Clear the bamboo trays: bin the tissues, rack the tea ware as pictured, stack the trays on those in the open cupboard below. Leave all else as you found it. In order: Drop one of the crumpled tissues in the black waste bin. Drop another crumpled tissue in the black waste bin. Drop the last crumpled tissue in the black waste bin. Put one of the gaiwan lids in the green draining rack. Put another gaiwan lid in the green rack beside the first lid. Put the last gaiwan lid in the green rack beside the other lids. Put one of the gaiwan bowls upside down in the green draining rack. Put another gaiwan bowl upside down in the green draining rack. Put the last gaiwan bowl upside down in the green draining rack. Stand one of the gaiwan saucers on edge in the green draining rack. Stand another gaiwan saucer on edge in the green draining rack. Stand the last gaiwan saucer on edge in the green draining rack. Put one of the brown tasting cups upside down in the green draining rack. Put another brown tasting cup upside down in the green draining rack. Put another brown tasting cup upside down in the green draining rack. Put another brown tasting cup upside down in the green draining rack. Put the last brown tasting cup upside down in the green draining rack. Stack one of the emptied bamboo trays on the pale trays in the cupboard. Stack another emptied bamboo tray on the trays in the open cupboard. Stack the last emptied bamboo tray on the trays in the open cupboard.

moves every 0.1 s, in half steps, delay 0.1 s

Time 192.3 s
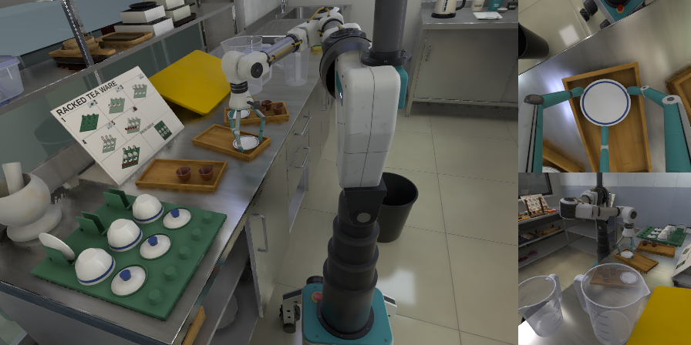C536 R473650509500600500403500475094t500448699i547528699m454527699e554562549

Ri485490499
Rm514491499
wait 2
R503476497t500514499i482489498m517489498
R502452496499502499500i481489498m518489498
R490424490494502497500
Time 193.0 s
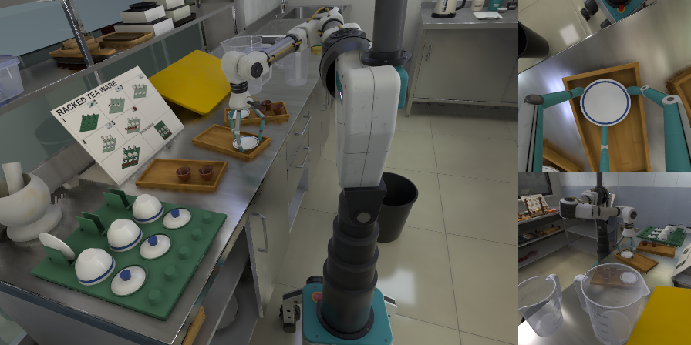C536 R473649509500600500403500474094t500448699i547528699m454527700e554562549

R472410480489506494500i482488498
R436418462478510485500
R402436441468514478500
R379456425458516474500e347492491
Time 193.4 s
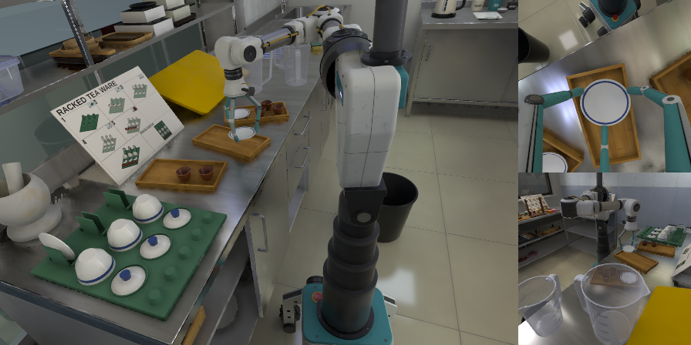C536 R469636506503600495403502477093t500448699i547528699m454526699e550561549

R372468415454516475500
R373472414454518478500
R376474411455518482500
R377480410454516486500
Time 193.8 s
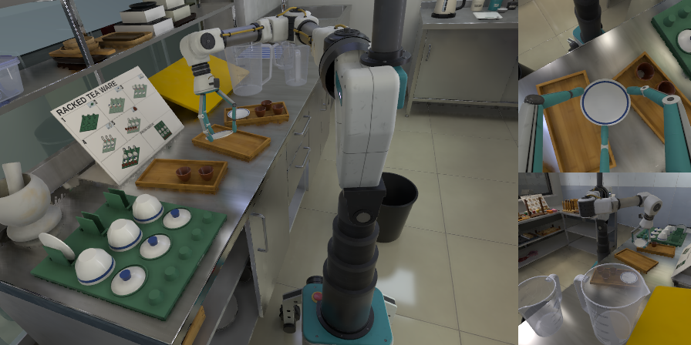C536 R449630492516594469402512485093t500448699i547528699m454526699e524560546

R379480405455516491500e392512457
R383482404455516496500e402516455
R386482401456516498500e411520453
R388484400456516503500e418528452
